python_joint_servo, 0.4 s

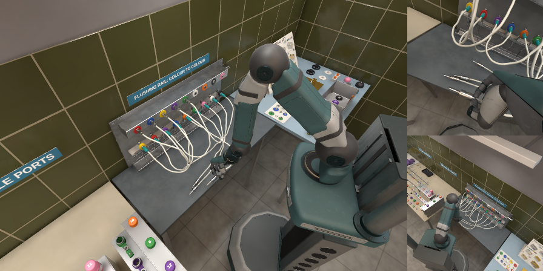R joints 6 43 139 -24 39, 414 -2 97, -10 39 -92, 75 -58 -33, 0, tips 18 38 106, 19 54 107, 7 45 62. Torso joints 790. Base. Camera 335 516 983, 18 -63 -75, -96 -28 1
arm.servo_j([0.098, 0.746, 2.435, -0.419, 0.680])
arm.gripper.move(0.000)
arm.move_thumb(0.018, 0.038, 0.106)
arm.move_index(0.019, 0.054, 0.107)
arm.move_middle(0.007, 0.045, 0.062)
torso.move(0.790)
base.move(0.000, 0.000, 0.000)

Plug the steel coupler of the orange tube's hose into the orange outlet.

arm.servo_j([0.338, 0.570, 2.472, -0.205, 0.745])
arm.move_thumb(0.022, 0.064, 0.087)
arm.move_index(0.025, 0.031, 0.088)
